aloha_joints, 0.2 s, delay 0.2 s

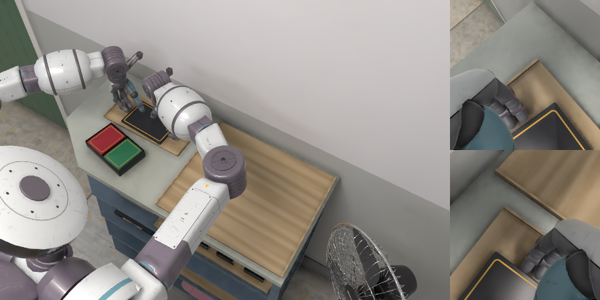R joints 118 -1 -99 72 -91 85 -25, 746 259 917, -4 53 -85, 15 -84 -53, 76, tips 22 10 153, 30 106 155, 6 106 154. L joints 106 64 -81 96 79 -89 121, 737 407 917, 2 -53 -85, -3 -85 53, 76, tips 21 -10 153, 30 -106 155, 6 -107 155. Torso joints 429. Base. Camera 6 -549 2267, 47 33 -81, 61 -79 3
[1.847, 1.116, -1.422, 1.673, 1.379, -1.555, 2.117, 0.64, 0.021, -0.010, 0.153, 0.030, -0.106, 0.155, 0.006, -0.107, 0.155, 2.068, -0.009, -1.728, 1.265, -1.593, 1.484, -0.444, 0.64, 0.022, 0.010, 0.153, 0.030, 0.106, 0.155, 0.006, 0.106, 0.154, 0.429, 0.000, 0.000, 0.000]

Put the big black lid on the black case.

[1.835, 1.114, -1.425, 1.668, 1.372, -1.541, 2.117, 0.64, 0.021, -0.010, 0.153, 0.030, -0.106, 0.155, 0.006, -0.107, 0.155, 2.057, -0.012, -1.734, 1.259, -1.602, 1.475, -0.444, 0.64, 0.022, 0.010, 0.153, 0.030, 0.106, 0.154, 0.006, 0.106, 0.154, 0.429, 0.000, 0.000, 0.000]
